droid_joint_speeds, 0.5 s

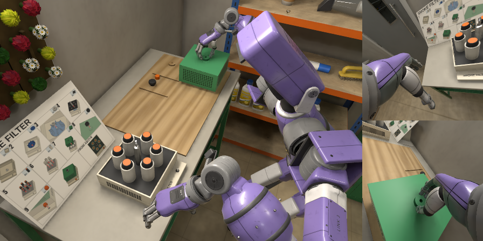R joints 146 126 -84 105 98 -86 -25, 253 -572 151, 0 0 -100, 100 7 0, 30, tips 15 25 124, 24 70 125, 6 69 125, -10 41 58. L joints 123 68 -68 120 73 -87 50, 504 253 202, 0 0 -100, -100 0 0, 96, tips 15 12 123, 21 -106 124, 4 -106 125, -13 -107 122. Torso joints 365. Base. Camera 536 566 882, -11 -69 -72, -99 11 4

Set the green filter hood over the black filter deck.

[0.01, -0.28, 0.15, 0.42, -0.01, -0.08, 0.72, 0.84, 0.002, 0.010, -0.003, -0.001, -0.003, -0.001, -0.002, -0.004, -0.001, 0.000, 0.001, -0.002, 0.00, 0.00, 0.00, 0.00, 0.00, 0.00, 0.00, 0.00, 0.000, 0.000, 0.000, 0.000, 0.000, 0.000, 0.000, 0.000, 0.000, 0.000, 0.000, 0.000, 0.001, 0.000, 0.000, 0.000]
